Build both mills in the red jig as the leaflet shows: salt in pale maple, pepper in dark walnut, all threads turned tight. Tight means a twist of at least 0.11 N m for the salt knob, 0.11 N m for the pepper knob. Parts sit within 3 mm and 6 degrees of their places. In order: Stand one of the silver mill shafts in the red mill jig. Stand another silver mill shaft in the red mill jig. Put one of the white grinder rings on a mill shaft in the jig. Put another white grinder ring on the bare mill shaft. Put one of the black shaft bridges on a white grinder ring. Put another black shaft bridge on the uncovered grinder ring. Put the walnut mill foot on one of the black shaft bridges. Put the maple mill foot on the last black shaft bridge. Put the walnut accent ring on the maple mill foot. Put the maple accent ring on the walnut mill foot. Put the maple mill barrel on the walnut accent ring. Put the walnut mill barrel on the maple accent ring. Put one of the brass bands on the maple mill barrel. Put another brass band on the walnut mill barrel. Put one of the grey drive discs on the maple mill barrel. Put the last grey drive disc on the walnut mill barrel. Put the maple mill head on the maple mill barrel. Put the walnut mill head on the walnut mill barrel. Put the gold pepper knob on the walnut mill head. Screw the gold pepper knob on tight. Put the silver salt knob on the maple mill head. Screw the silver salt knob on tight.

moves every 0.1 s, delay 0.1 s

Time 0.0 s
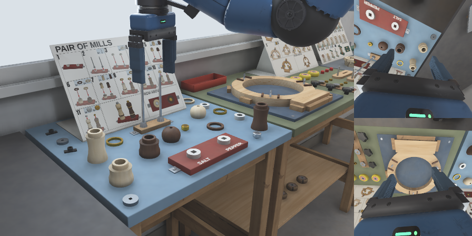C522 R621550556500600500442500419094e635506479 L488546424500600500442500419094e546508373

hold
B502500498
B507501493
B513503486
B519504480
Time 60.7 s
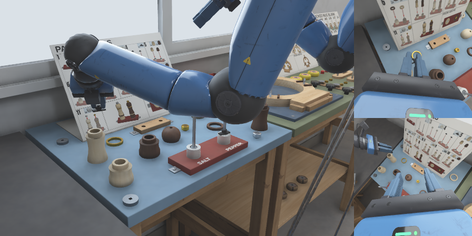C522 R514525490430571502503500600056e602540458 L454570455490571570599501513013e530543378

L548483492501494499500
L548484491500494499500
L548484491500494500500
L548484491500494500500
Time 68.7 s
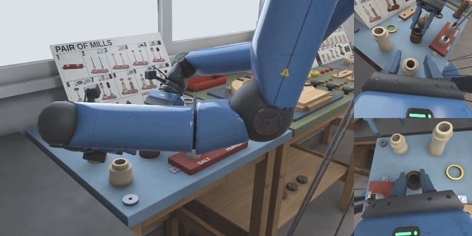C522 R480594448456571444421500562036e578528457 L468585418525557578595500469060e532544369

R500500500500500500490
hold
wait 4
R501495500
R503489500
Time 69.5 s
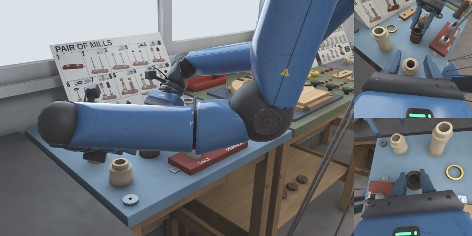C522 R480593448456571444421500562036e579529457 L468585418525557578595500469060e532544369

R507482502500501500500
R512477504500502500500
R519472506499503500500
R525467508499504501500
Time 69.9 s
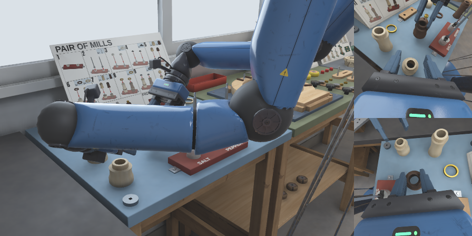C522 R485584450454571446423500564036e587534455 L468585418526557578595500469060e532544369

R529464509499505501500
R532463509499505500500
R532462508499505500500
R531462507499506500500
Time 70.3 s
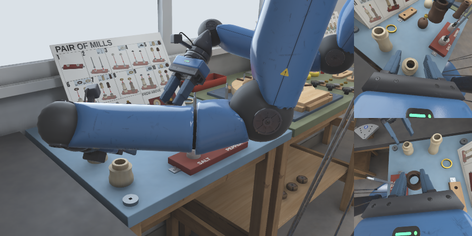C522 R499567454449570450429499571036e601540453 L468585418526557578595500469060e532544369

R532462507499507500500
R533463507499507500500
R532466505499507500500
R531471505500507500500
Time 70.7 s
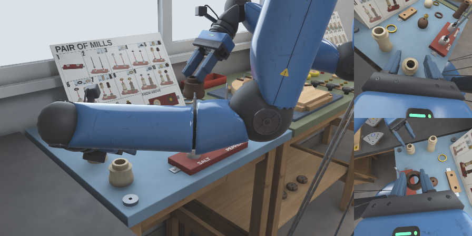C522 R513551457444569455438500578036e611544450 L468585418526557578595500469060e532544369

R530478504500506500500
R527485502500505499500
R524492501500504499500
R522497501500504499500
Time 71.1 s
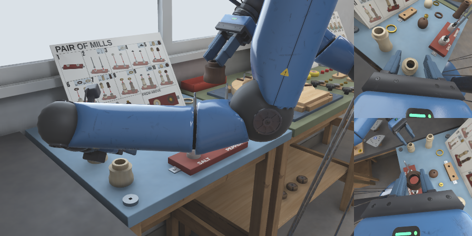C522 R525544458441570461444500583036e619545447 L468585418525557578595500469060e532544369

R517500500
R512502500500502500500
R507502500
R502500500
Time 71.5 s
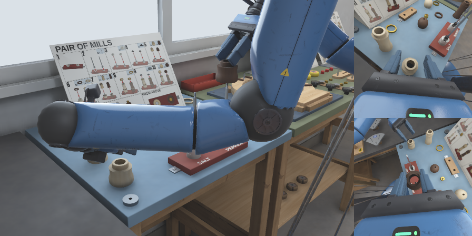C522 R531545458439570463447500585036e624546444 L468585418525557578595500469060e532544369

hold
hold
R500510500
R500522499
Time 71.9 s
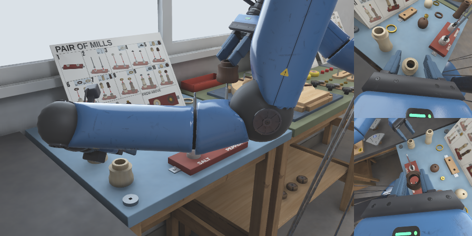C522 R531546458440570462447500585036e625546443 L468585418525557578595500469060e532544369

R500534499
R500544500
R501549500
R501550500
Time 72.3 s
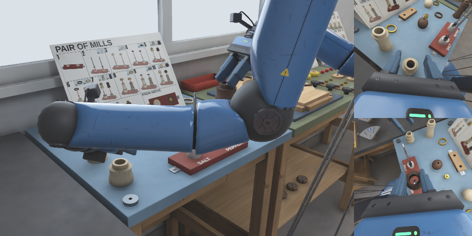C522 R531564458440570462447500585036e631546439 L468585418525557578595500469060e532544369

R500544500
R500536501
R501528500
R501522500
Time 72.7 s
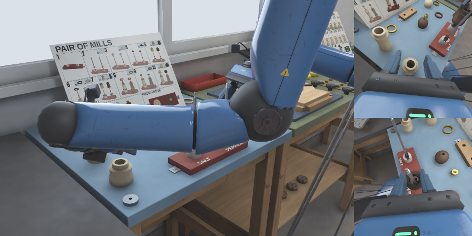C522 R531581458440570462447500585036e634546437 L468585418525557578595500469060e532544369

R501518500
R500515500
R500512500
R500510500
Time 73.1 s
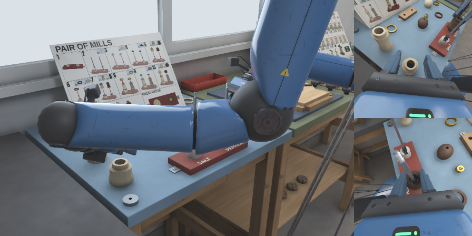C522 R531588458440570462447500585036e634546437 L468585418525557578595500469060e532544369

hold
R500501500
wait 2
R500501500501500499521
hold
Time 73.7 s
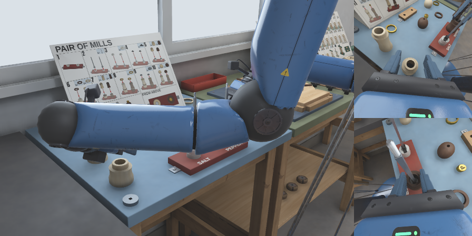C522 R531589458439570463447500585036e634546437 L468585418525557578595500469060e532544369

R500501500500500500500
hold
hold
hold
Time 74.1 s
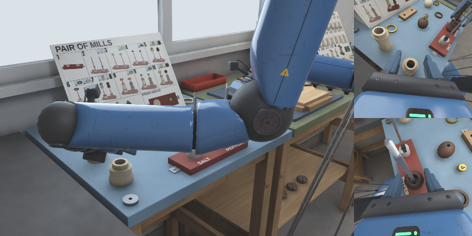C522 R531590458440571463447500585057e634546437 L468585418525557578595500469060e532544369

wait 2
R506495503 L500510500
R513490508 L500519501
R517486511 L500519500
R517485512 L500514500500500500460
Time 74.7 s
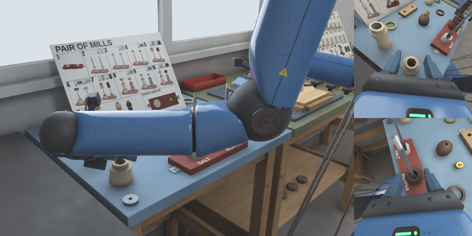C522 R536586461440570463447500585057e636546436 L468591419526557578595500469060e531544369

R511488516500504500500 L500508500500500500460
R502492522500508499500 L500503500500500500460
R493496527500512499500
R487498530500514500500 L500500500499500500460
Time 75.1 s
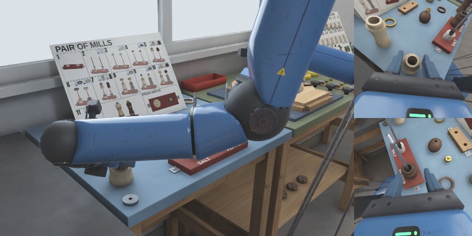C522 R537582470436571470457500590057e635546435 L468593418526557578595500469037e531544369

R485497532500516500500 L500500500499500500463
R484495534500516500500 L501500500500500500500
R483495533501516500500
R483495532501516500500
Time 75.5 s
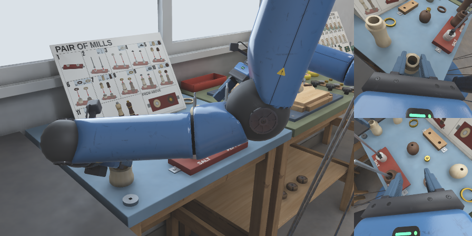C522 R530581484431571486480500598057e630546440 L468593418525557578595500469035e531544369

R484496529500515500500
R485498527500514500500
R488500521501511500500 L500500500
R492501514501508500500
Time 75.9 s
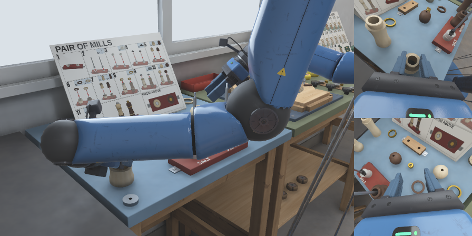C522 R524580496430571500500500600057e626546444 L468593418526557578595500469035e531544369

R496500507
hold
hold
L501495500
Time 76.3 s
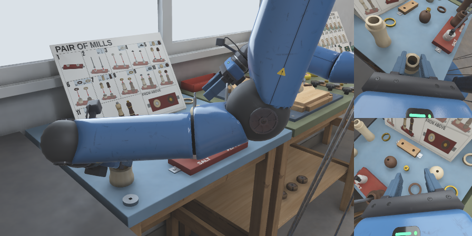C522 R523580498429571503503500600057e625546444 L468593418526557578595500469035e531544369

L502489501
L506483504
L511478506501501500500
L517472509
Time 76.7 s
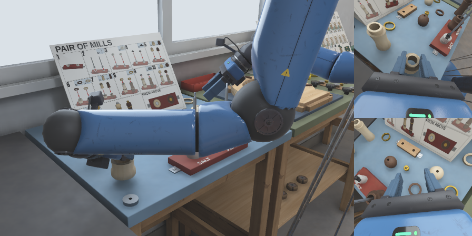C522 R523580498430571503503500600057e625546444 L470587420526557578595500468035e535545369

L522467512501501500500
L526464514501502500500
L528462515
L527461515501502499500
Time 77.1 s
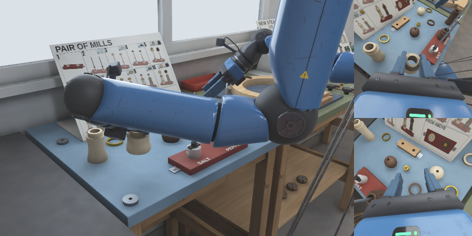C522 R523580498429571503503500600057e625546444 L481571426527557577594501467035e544546369

L526461514
L527460514
L527461514501501500500
L526465514501502500500
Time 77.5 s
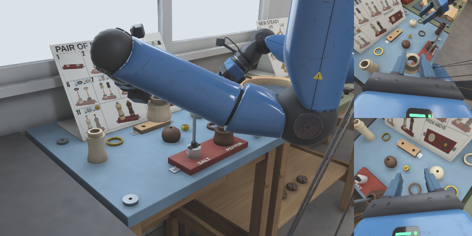C522 R523580498429571503503500600057e625546444 L493554432528557577594501465035e550546368

L525469513501503499500
L524476512501504499500
L522484511500505500500
L521492511500506500500
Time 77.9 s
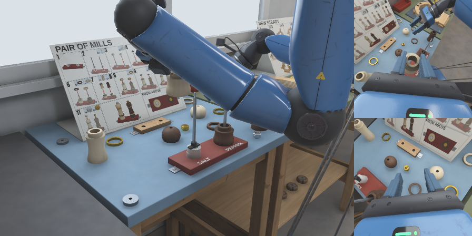C522 R523580498429571503503500600057e625546444 L504543437533557576592500460035e552546367

L521499510500506500500
L517502508500505500500
L513503505500504500500
L507502502
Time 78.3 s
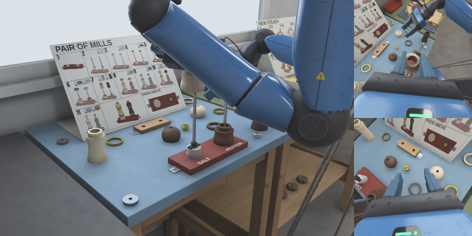C522 R523580498429571503503500600057e625546444 L512544441538557573588500453035e553546366

hold
hold
L499510499
L499522499
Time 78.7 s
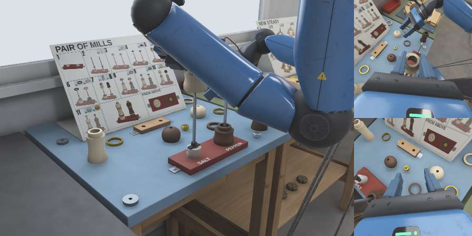C522 R523580498429571503503500600057e625546444 L512546441539557572588500453035e554546366

L500535500
L500544500
L500549499
L500550499
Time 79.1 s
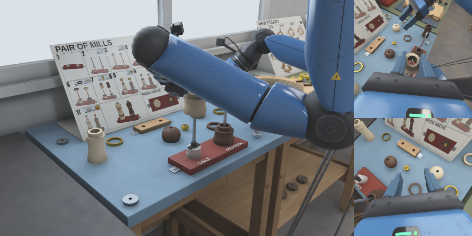C522 R523580498429571503503500600057e625546444 L512564441539557573588500453035e559545363

L500545500
L500536500499500501500
L500527499
L500522499
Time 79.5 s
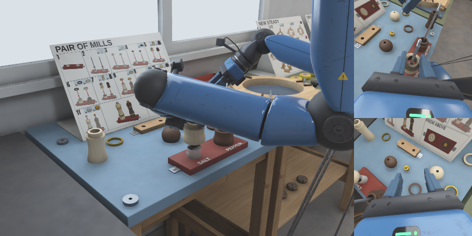C522 R523580498429571503503500600057e625546444 L512581441539557572588500452035e561545363

L500518500
L499515500
L500512500
L500510500
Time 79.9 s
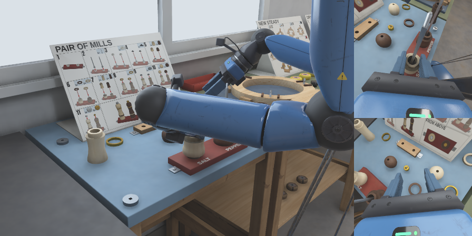C522 R523580498429571503503500600057e625546444 L512588441539557572588500453035e560545363

L500506500
hold
hold
hold
L500501500500500500522
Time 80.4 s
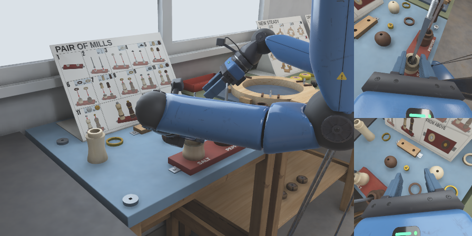C522 R523580498429571503503500600057e625546444 L512589441539557572588500453035e560545363

hold
hold
hold
hold
hold
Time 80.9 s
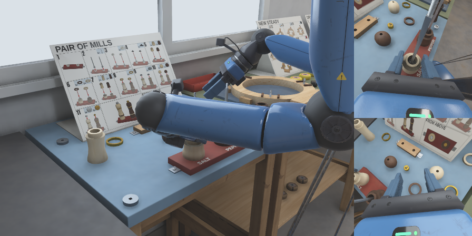C522 R523580498429571503503500600057e625546444 L512589441539557572588500453058e560545363

hold
hold
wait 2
R498503510500503500510 L496494492
R496505522500506500500 L491487484500500500522
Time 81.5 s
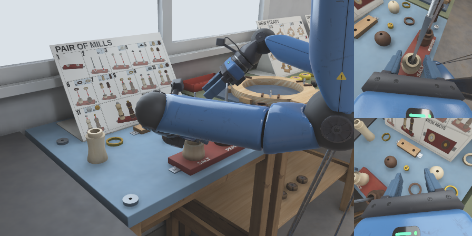C522 R523580499429571504505500600057e624546445 L511588439539557572588500453057e560545363

R495508532500509500500 L489479480
R494509540500511500500 L489472482
R493510545500512500500 L490463489
R493511547500513500500 L493454497
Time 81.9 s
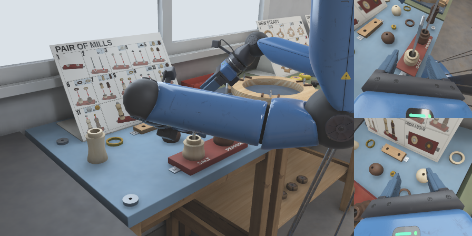C522 R520584516431571514520500598067e618544452 L506576432538557572588501453079e560545365

R494511548500514500500 L496450506
R495510547500514500500 L499452513500502499500
R495510548500513500500 L501460519500504500500
R494511547501513500500 L503470524499505501500
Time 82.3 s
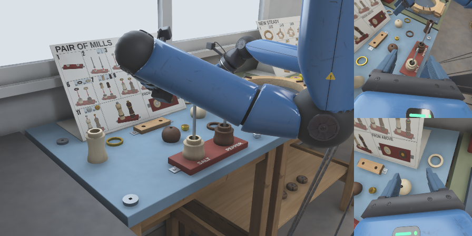C522 R518589537435571527539501592067e610541462 L505556437540558571587501451079e553546367

R493511544501513499500 L507484530498507501500
R491510539500512499500 L510497535497508501500
R488509532500511500500 L512509539497510502500
R487508523500510500500 L514519540496512503500
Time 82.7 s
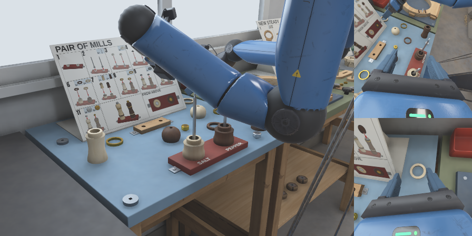C522 R514594554441571539555500583067e600535473 L510554452547562563580500440079e543546372

R487506514501507500500 L516525539496512504500
R489503508501505500500 L517529537496512504500
R495501503500503500500 L518532536496512505500
L518533534496512505500
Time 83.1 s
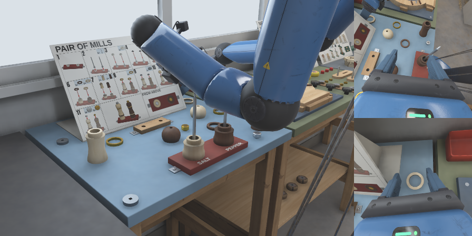C522 R509596559444571544562500579067e594530478 L517566469554569549567500426079e537544382

L519534533496512505500
L519535532496512506500
L519536531497512506500
L519536531497512506500
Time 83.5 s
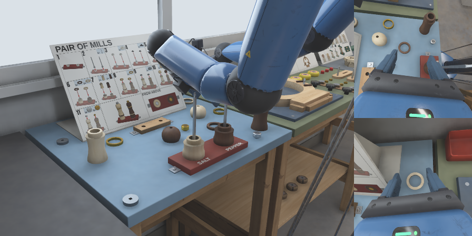C522 R510596559444571544562500579067e594530477 L526581483556576534552500415079e534541394

L518533529497511506500
L517529526498510506500
L514523520499507505500
L509517513499505503500
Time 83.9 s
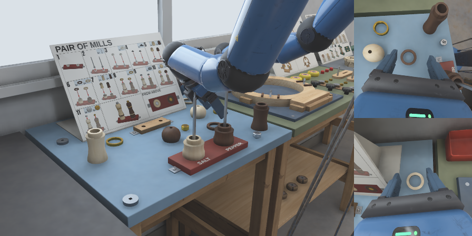C522 R510596559444571544562500579067e594530477 L533594495554581523539500408079e532535408

R500499500 L505509506
L501502501500501501500
hold
hold
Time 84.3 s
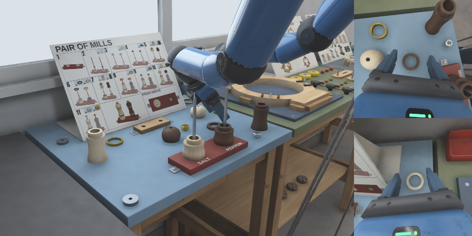C522 R509596559444571544562500579067e594530478 L534596496553582521537500407079e532534411

L500510500
R500500500 L500519501
L500519500
L500514500500500500460
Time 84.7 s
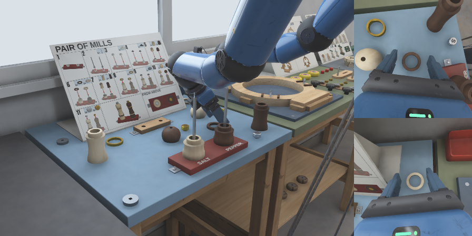C522 R509596559444571544562500579067e594530478 L534602496553582521537500407079e532532412

L500508500500500500460
L500502500500500500460
hold
hold
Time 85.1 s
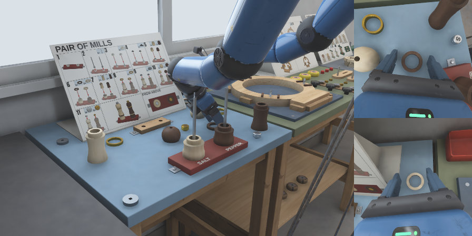C522 R509596559444571544562500579067e594530478 L534605496554582521537500407067e531532413

L500500500500500500460
L500500500500500500460
L500500500500500500490
L500500500500500500490
L500500500500500500490
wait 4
L500496498500499500500
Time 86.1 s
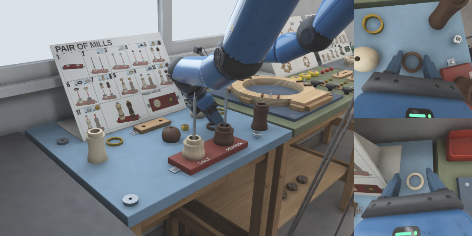C522 R509596559444571544562500579067e594530478 L534605496554582521537500407054e531532413

L499492497500498500500
L496487494500497500500
L494484490500495500500
L491480486500492500500
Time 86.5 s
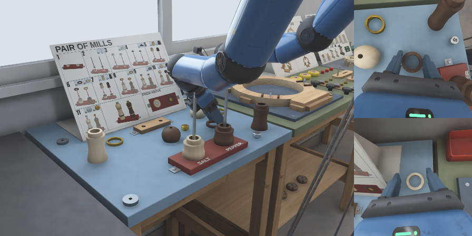C522 R509596559444571544562500579067e594530478 L533600495552582523540500408054e533535407

L489476482500490500500
L487471478500487499500
L486468474500486499500
L485466472500486500500
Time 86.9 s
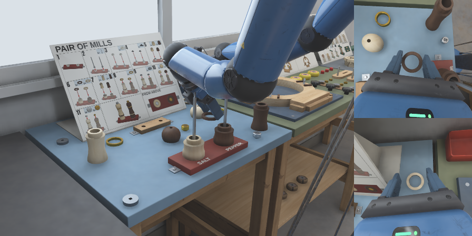C522 R509596559444571544562500579067e594530478 L527589486548582532556500417054e536541394

L486466472500485500500
L487466472500485499500
L487465471500486499500
L487466470499486500500
